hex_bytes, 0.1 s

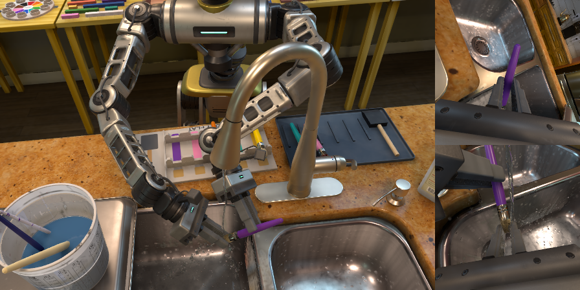R -16 745 434, 77 59 -26, -21 -16 -96, 13. L 53 687 434, 40 52 -75, -49 -58 -66, 15. Base. Camera 1626, -3 71 71, 100 4 0

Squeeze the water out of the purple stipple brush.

8087F77F7800800800FFF8068007EE800800800FFF800800800
